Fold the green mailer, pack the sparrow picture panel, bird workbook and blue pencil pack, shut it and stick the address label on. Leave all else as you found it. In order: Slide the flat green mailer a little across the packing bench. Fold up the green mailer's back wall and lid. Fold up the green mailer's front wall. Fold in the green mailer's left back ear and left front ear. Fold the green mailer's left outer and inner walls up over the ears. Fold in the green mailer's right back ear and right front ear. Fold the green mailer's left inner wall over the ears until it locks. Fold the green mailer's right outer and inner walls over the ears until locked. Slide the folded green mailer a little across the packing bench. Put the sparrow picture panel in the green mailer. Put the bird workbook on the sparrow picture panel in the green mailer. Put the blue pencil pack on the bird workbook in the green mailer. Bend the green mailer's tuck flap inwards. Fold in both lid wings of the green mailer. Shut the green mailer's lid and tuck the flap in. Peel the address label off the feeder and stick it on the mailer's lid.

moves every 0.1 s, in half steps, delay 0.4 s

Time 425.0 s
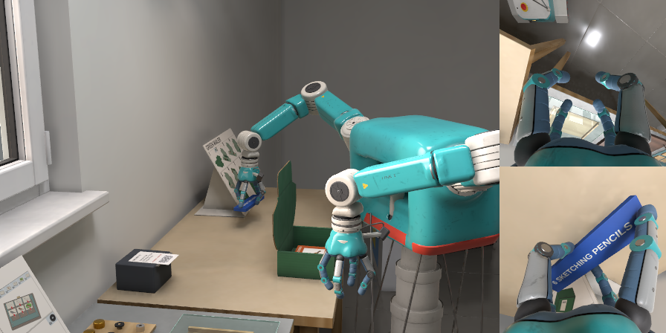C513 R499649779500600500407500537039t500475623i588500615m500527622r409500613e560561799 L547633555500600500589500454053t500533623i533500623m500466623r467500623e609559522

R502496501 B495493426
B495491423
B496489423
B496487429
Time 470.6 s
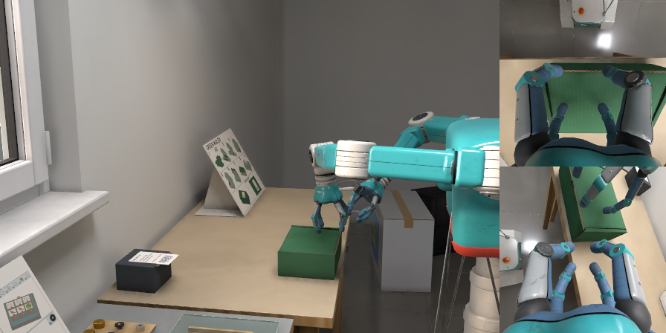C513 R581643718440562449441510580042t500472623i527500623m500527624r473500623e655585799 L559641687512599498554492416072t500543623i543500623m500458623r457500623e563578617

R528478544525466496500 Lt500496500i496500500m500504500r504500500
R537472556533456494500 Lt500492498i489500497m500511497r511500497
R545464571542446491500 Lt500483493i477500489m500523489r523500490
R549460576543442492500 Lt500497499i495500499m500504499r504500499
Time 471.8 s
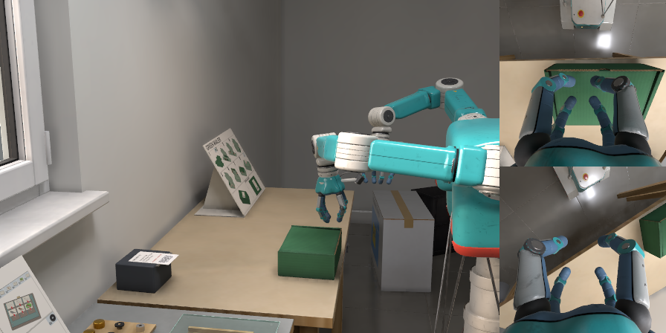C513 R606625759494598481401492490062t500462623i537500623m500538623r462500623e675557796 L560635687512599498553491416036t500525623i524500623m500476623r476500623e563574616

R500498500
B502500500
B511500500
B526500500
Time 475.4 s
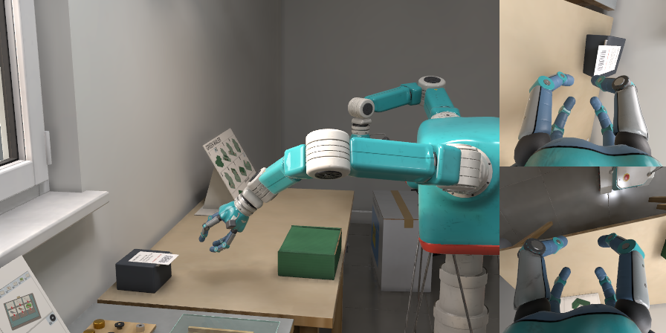C513 R593621774500600500406500465062t500462623i537500623m500538623r462500623e659556801 L470636638430570516437451440038t500526623i526500623m500474623r474500623e542567573

hold
L479522504504500521500
L458546506510500540500
L455550507510500543500
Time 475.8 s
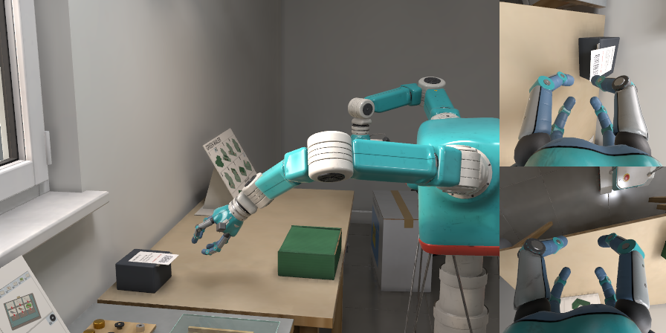C513 R593621774500600500406500465062t500462623i537500623m500538623r462500623e659557801 L468636636430569518436449443038t500526623i526500623m500474623r474500623e542568572

L458536509509500537500
L465524510507500525500
L468516507504500514500
L481506505
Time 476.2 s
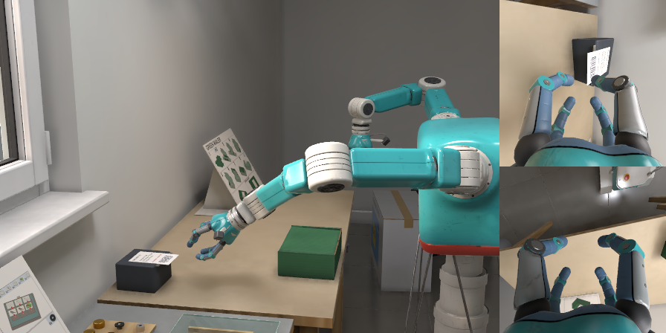C513 R593621774500600500406500465062t500462623i537500623m500538623r462500623e659557801 L463641637420557520444442441038t500526623i526500623m500474623r474500623e541577572

L495500502
hold
hold
L493500501501500503500t500495500i497500500m500505500r505500500
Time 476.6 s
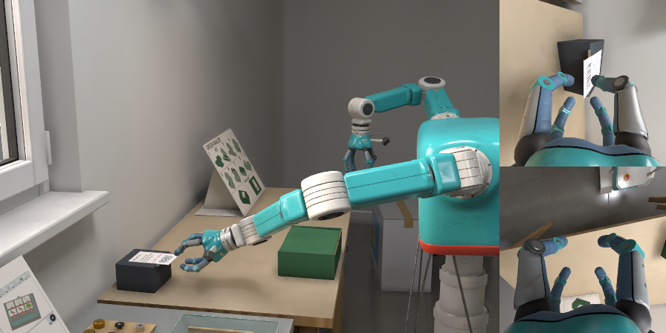C513 R593621774500600500406500465062t500462623i537500623m500538623r462500623e659557801 L454647639411540522456435438038t500526623i526500623m500474623r474500623e540591576

L485502503i496500500r506500500
L481502505500500504500t500495500m500505500
L481500505502500505500t500495500i496500501m500506500r506500500
L489498503t500495500i496500501m500505500r506500500
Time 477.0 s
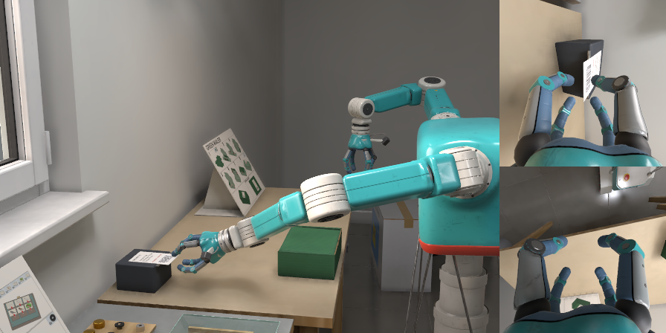C513 R593621774500600500406500465062t500462623i537500623m500538623r462500623e659557801 L453647639411539522456435438038t500526623i526500623m500474623r474500623e540592576

L496496502t500495500i495500500m500506500r506500500
L500496500t500495500i494500500m500506500r506500500
Lt500495500i494500500m500506500r506500500
Lt500495500i494500500m500506500r506500500
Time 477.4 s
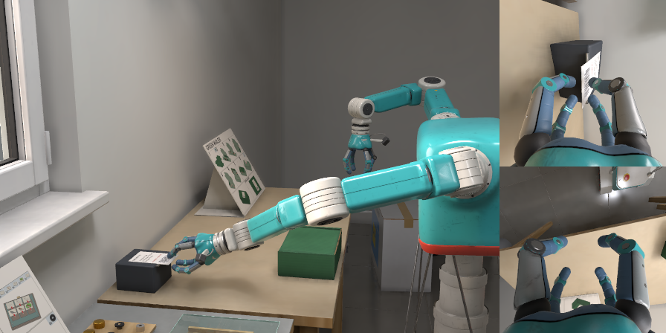C513 R593621774500600500406500465062t500462623i537500623m500538623r462500623e659557801 L449648640410536523458434437027t500520623i522500623m500479623r480500624e540595580

Lt500495499i494500499m500506499r507500499
Lt500495499i493500499m500506499r507500499
Lt500495500m500506499r506500499
Li495500500m500502500r501500500
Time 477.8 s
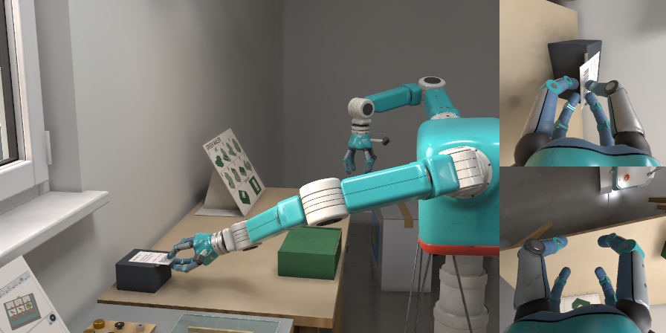C513 R593621774500600500406500465062t500462623i537500623m500538623r462500623e659557801 L448648640409536523458434437014t500514623i517500624m500486624r486500624e540595580

Lt500495500i500500499m500500499
Lt500496497i493500496m500509495r510500495
Lt500491494i486500491m500517490r517500490
Lt500488491i480500487m500522486r523500485
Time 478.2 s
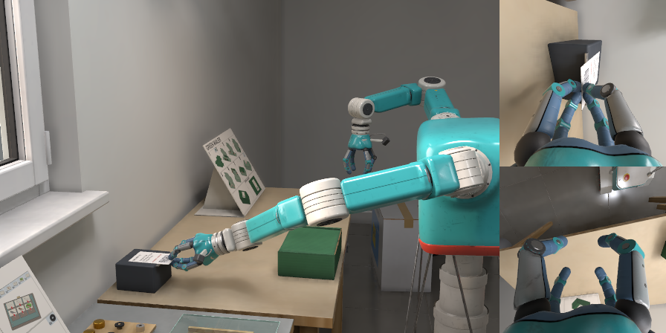C513 R593621774500600500406500465062t500462623i537500623m500538623r462500623e659557801 L448648640409536523458434437004t500508623i510500623m500491624r492500624e540595580

Li481500488
Li483500489m500519487
L501502498m500519488
hold
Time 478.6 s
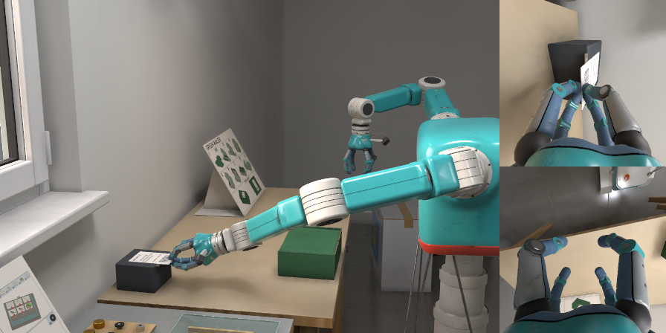C513 R593621774500600500406500465062t500462623i537500623m500538623r462500623e659557801 L448648640409536523458434437002t500507623i509500623m500492623r492500624e540595580

L504496498498500499500
L506488497
L511480497
L516474495
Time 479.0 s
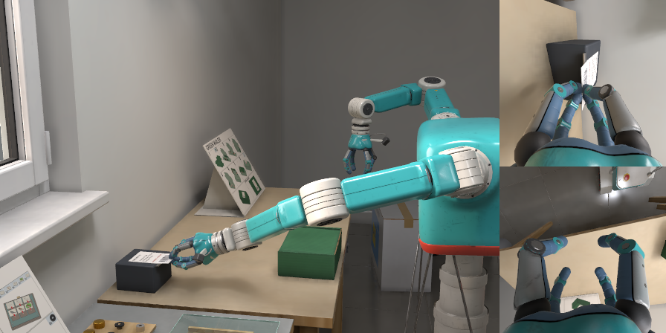C513 R593621774500600500406500465062t500462623i537500623m500538623r462500623e659557801 L448647640409535523458434437000t500506622i508500622m500493623r492500624e540595580

L521462496
L519454495499500497500
L525434493500500496500e501442473
L529420493498500495500e505432471
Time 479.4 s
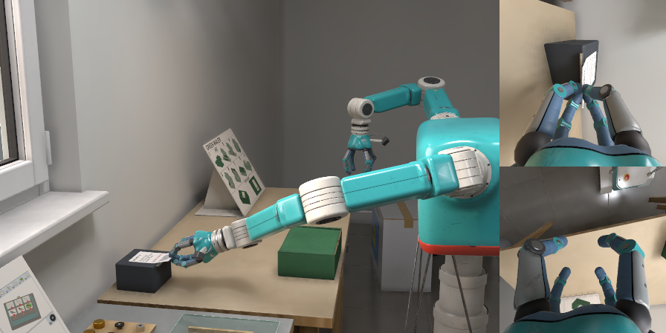C513 R593621774500600500406500465062t500462623i537500623m500538623r462500623e659557801 L449646640409536523458434438000t500506622i507500622m500494623r494500623e540593579

L521444496i485500491e504452484
hold
hold
hold
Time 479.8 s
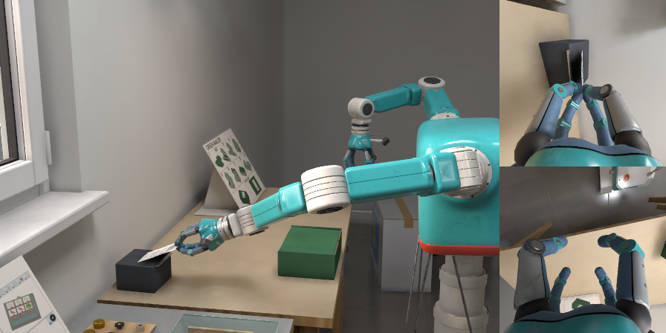C513 R593621774500600500406500465062t500462623i537500623m500538623r462500623e659557801 L453636639410537523457435438000t500506622i507500622m500494623r494500623e540584573

hold
hold
L502494501
hold
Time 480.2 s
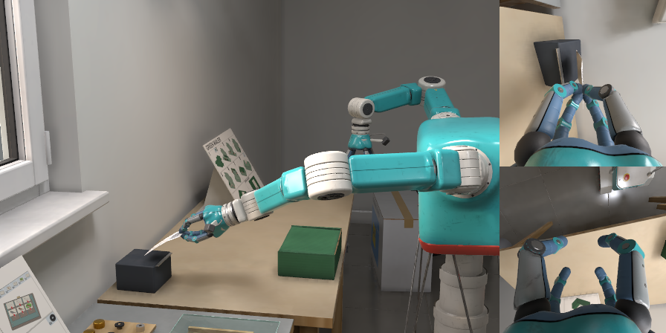C513 R593621774500600500406500465062t500462623i537500623m500538623r462500623e659557801 L456629638411539522456435438000t500506622i507500622m500494623r494500623e541578571

Lm499517489r521500485
L500496500
hold
Lm499518488r522501484
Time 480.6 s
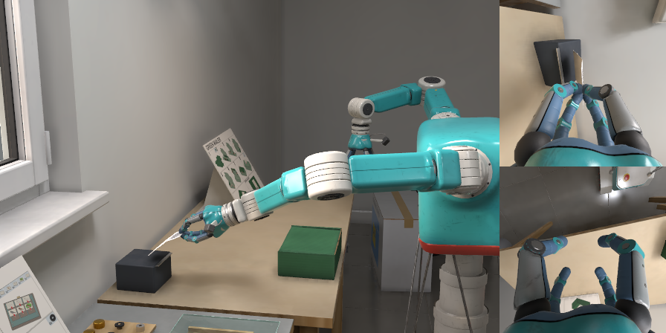C513 R593621774500600500406500465062t500462623i537500623m500538623r462500623e659557801 L456629638411539522456435438000t500506622i507500622m500494623r494500623e541578571

Lm499518488 B496500500
Lm499518488 B483500499
Lm499517488 B469500498
Lm499517489 B460500498
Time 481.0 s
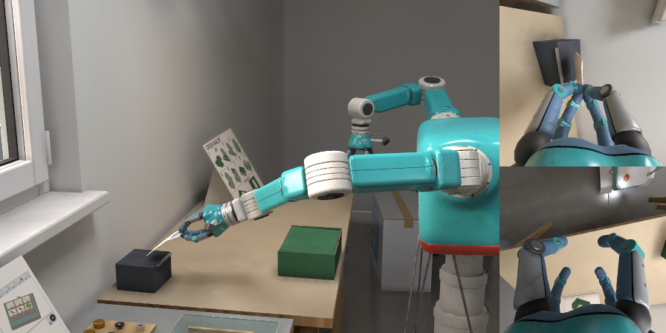C513 R593621774500600500406500465062t500462623i537500623m500538623r462500623e659557801 L456629638411539522456435438000t500506622i507500622m500494623r494500623e541578572

Lm499517489 B460500497
Lm499517489 B468500497
Li486500492m499517489 B483500497
L497502501m499517489
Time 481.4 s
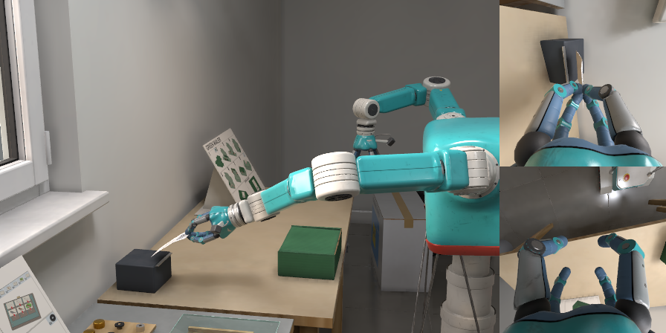C513 R600621772500600500406500465062t500462623i537500623m500538623r462500623e667557799 L463629637411539523456435438000t500506622i507500622m500494622r494500623e548578570

Lm499517489
Lm499517489
Lm499517489r523501483
Lm499517489
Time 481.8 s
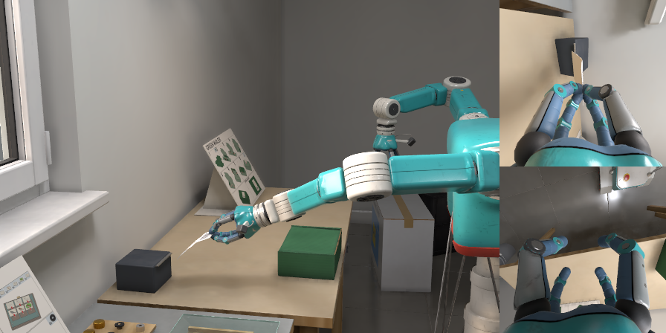C513 R614621769500600500406500465062t500462623i537500623m500538623r462500623e679557796 L476628634411539523456435438000t500506622i507500622m500494622r494500623e560578567

Lm499517489
Lm499517489
Lm499517489
Lm499517490
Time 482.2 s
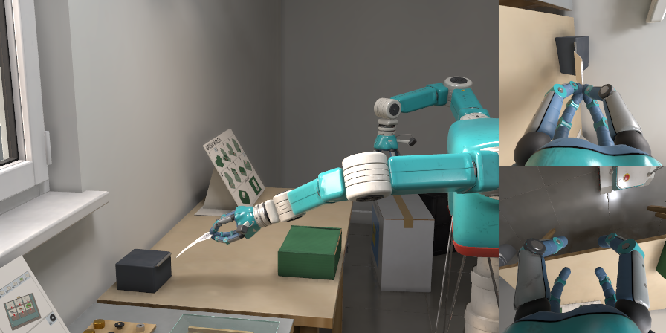C513 R614621769500600500406500466062t500462623i537500623m500538623r462500623e680557795 L476628634411539523456435439000t500506622i507500622m500494622r494500623e560578567

R499498497 L503498502m499517490
R470500472501498503500 L536496522m499517490
R433502439502496505500 L578496549499498497500m499517489
R414502421503494506500 L597496560m499517489
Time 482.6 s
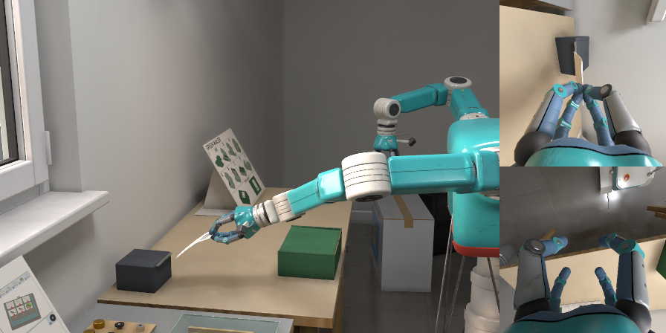C513 R614621769500600500406500466062t500462623i537500623m500538623r462500623e680557795 L476629634411539523456435439000t500506622i507500622m500494622r494500623e560578567

R410502419502494508500 L600496563m499517489
R411502417501494507500e380500473 L602494563499500497500m499517489r523500482
R413502418501494507500e386498463 L602494563499498497500m499517489e491496548
R413504418502494508500e390502454 L601496564499498497500m499517489
